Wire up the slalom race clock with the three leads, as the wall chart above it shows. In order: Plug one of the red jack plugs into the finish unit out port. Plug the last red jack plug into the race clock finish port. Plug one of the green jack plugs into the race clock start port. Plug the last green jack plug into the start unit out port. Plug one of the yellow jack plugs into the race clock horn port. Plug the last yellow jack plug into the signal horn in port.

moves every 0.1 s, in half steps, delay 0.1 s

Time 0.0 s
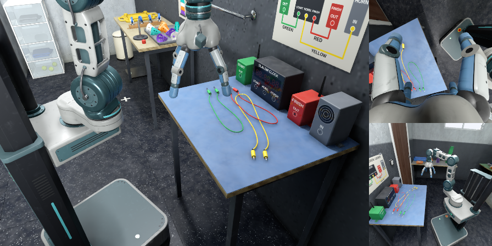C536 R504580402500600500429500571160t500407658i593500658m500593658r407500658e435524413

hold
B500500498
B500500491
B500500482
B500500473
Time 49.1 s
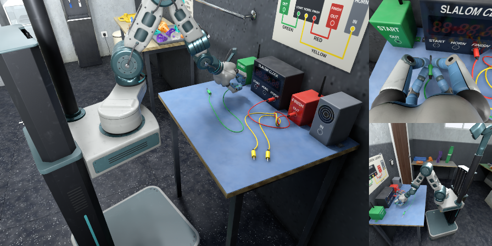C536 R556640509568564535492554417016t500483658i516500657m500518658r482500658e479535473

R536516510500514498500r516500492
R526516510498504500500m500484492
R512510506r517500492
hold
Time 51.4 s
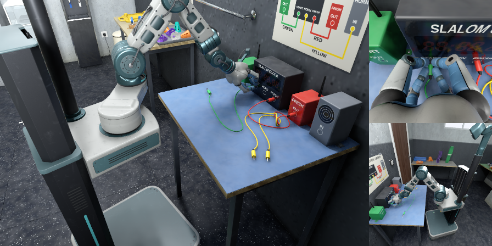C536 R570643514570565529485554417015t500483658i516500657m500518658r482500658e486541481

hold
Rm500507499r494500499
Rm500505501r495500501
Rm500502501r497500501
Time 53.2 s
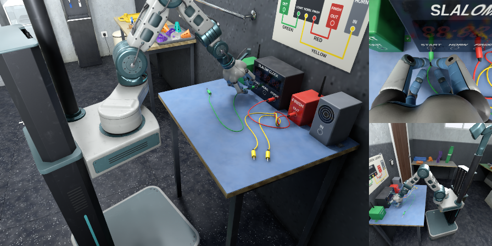C536 R563644511555580523474542413024t500484657i516500657m500526657r473500658e482537480

R496506498496500508500
R498506500496500508500
R500508500496500508500
R502508500498500508500
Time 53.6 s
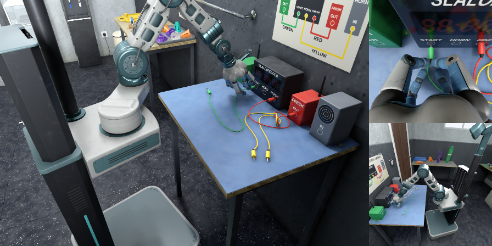C536 R561645510549585520471538412024t500484657i516500657m500526657r473500658e483537480

R506504502
R510502504
R514500506
R516498508
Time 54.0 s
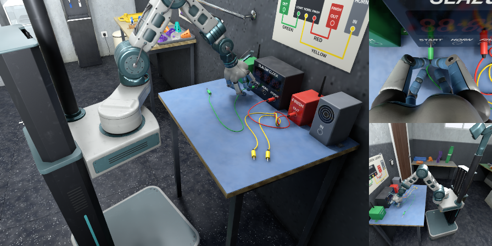C536 R562647510546587519470535412024t500484657i515500657m500526657r473500658e486538481

R520498510i502500501
R526498510500500498500
R530496512i502500501
R532496514
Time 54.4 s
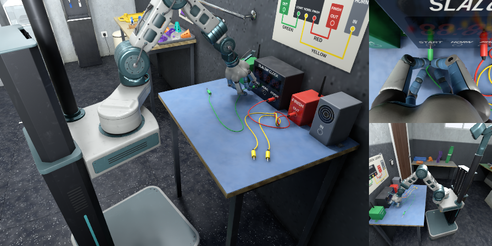C536 R563647511545587518469535411023t500484657i514500656m500526657r472500658e487539481

R522498508
hold
hold
R508498504t500488500i514500502r502500499
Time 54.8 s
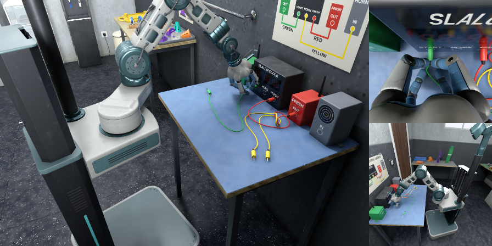C536 R566646512545587518469535411023t500484657i514500656m500526657r473500658e488539481

R500496500t500486500i516500502
R490492496t500485500i518500502
R476484490t500495500i509500501
R462462488502496500500t500501501i500500501
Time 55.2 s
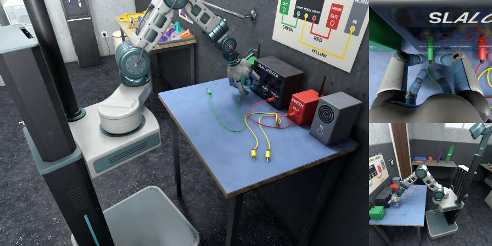C536 R564645511547586519470535412038t500470657i531500658m500526657r474500657e485537480

R454446486502488500500t500504501i496500500
R448462490506470498500r500500501
R446488496512452496500
R450504498514444494500
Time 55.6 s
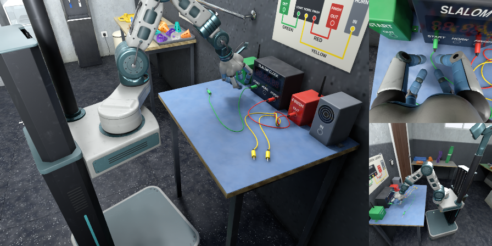C536 R554637509544585529484539409034t500473658i527500658m500527657r474500657e477532476

R452506500514440494500
R450506502516440494500
R452506500516440494500
R452508500516440494500r500500499e552520458
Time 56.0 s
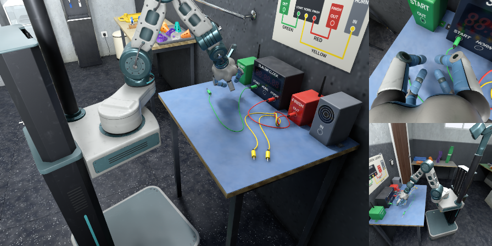C536 R543638510531579553525547416034t500474658i527500658m500527657r474500658e481530466

R454508502516440494500
R452508504516440494500
R454508502516440494500
R454508502516442494500
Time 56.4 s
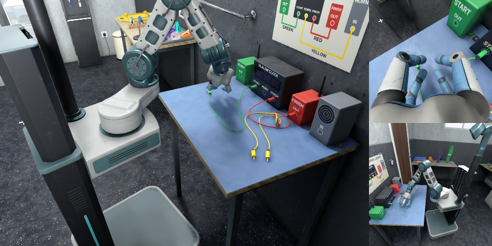C536 R531639511504570571563553444034t500474658i527500658m500527657r474500657e494536457

R458506504514446496500
R468504504510458496500
R478504502506472498500
R488502500504486500500
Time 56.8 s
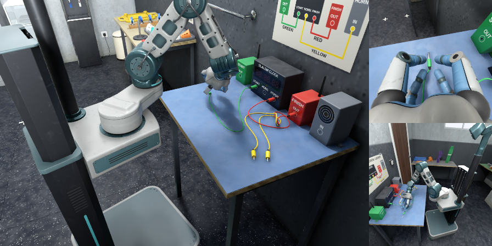C536 R523640512484565574579554470034t500474658i527500658m500527657r474500657e502540454

hold
hold
hold
R498510516500498500500
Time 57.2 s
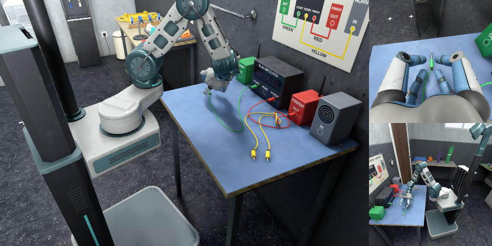C536 R523640512482564575579554472034t500474658i527500658m500527657r474500657e503541454

R496522532
R494528538500498500500
R496528534
R498526520
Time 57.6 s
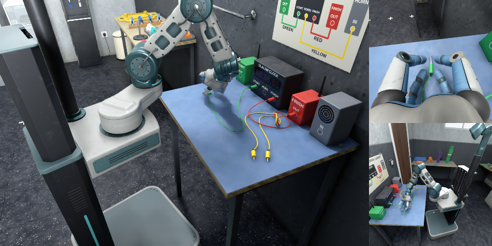C536 R522645518481564574580554473034t500474658i527500658m500527657r474500657e505544457

R498526508500500500500
R500520500
R500514500
R500508500
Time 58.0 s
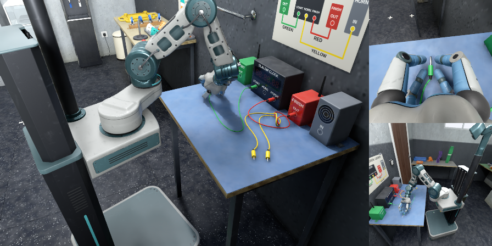C536 R522650520481564574580554473034t500474658i527500658m500526657r474500657e509548459

hold
hold
R500502500t500506500i494500500m500496501r504500501
R500504500
R500506500t500506500i494500500
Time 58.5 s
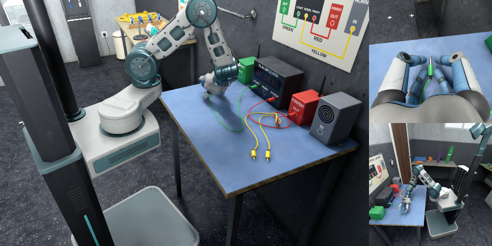C536 R522651520481564574580554473026t500478658i523500658m500523657r477500657e509548459

R500506500t500506500i494500500m500495500r505500500
R500506500t500506500i494500500m500501500r499500500
R500508500t500506500i494500500m500501500r499500500
Rt500506500i494500500
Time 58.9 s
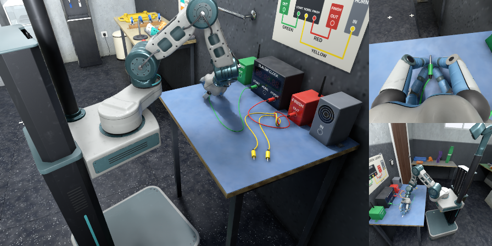C536 R522651520481564574580554474017t500484658i518500658m500520657r480500657e510549459

R500508500t500506500i494500500
Rt500506500i494500500
Rt500506500i494500500
Rt500505499i493500499
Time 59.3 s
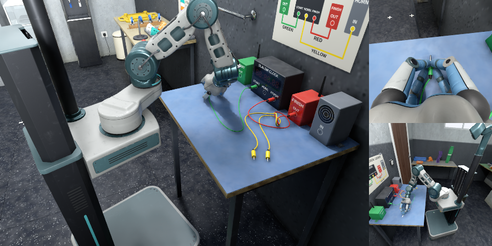C536 R522651520481564575580554474011t500490659i512500659m500520657r480500657e510549459

Rt500504497i494500496m500498499r502500499
Rt500504497i494500496m500497499r503500499
Rt500501497i497500496
Rt500496499i502500499m500497501r503500501
Rt500493499i505500499
Rt500493500i505500500
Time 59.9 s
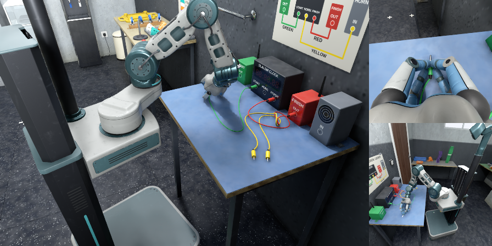C536 R522651520481564575580554474011t500490657i512500658m500519657r481500656e510549459

Rm500497500r503500500
Rt500499501m500496500r504500500
hold
R500510502m500495499r505500499
Rr505500499
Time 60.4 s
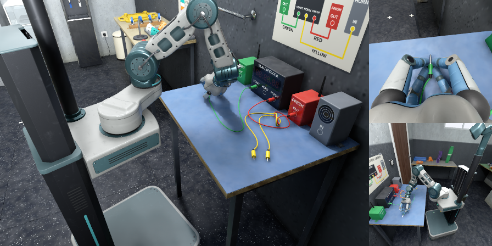C536 R522651520481564575580554474016t500484658i517500658m500519659r481500658e510549458

hold
R500502504m500494498r506500498
R498490504
R496474502
R496458498m500492497r508500497
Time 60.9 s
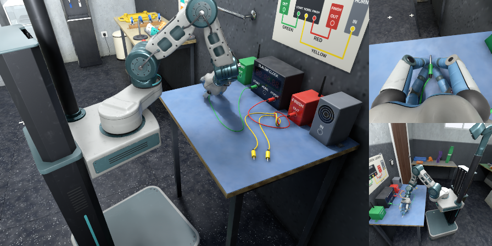C536 R522648520481564574580554473017t500484658i517500658m500519659r481500659e508546459

R496458496
R496464498m500491496r509500496
R498478500
Rm500491495r510500495
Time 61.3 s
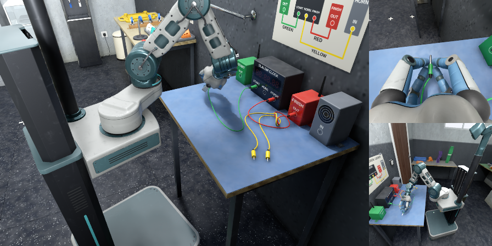C536 R521641520481564574580554473016t500484658i517500658m500519659r481500659e503541459

Rm500490495
Rr510500495
Rm500489495r510500495
R500500500500502500500r511500495
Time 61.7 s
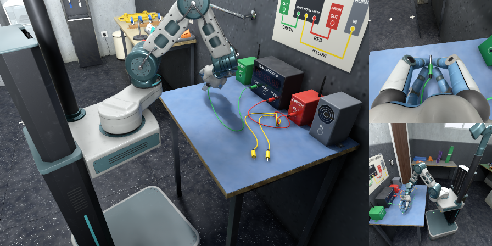C536 R521641520481564574580554473016t500484658i517500658m500519659r481500659e503541459

R504500504500510500500m500489494r511500494
R510498510500520500500m500488494r512500494
R516498516500532500500
R520498520500544500500m500488494r512500494
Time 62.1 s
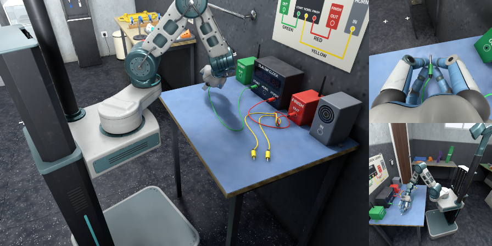C536 R523641522492564576575555462016t500484658i517500658m500519658r481500658e500540460

R524496526500552500500m500487494r513500494
R526496528500556500500e442488532
R526496528500558498500r513500493e440486538
R526496528498558498500r514500493e440484546
